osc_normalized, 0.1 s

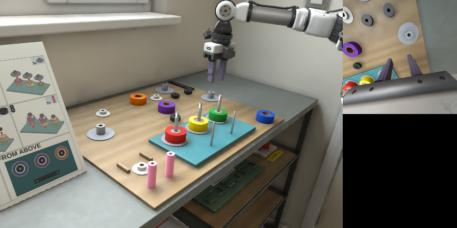R 707 -164 111, 0 1 -100, -14 -99 -1, 40. Base. Camera 185 676 404, 59 -70 -41, -74 -67 7

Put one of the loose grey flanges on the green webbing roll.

[0.067, -0.077, -0.073, 0.000, 0.000, 0.000, 0.28, 0.000, 0.000, 0.000]
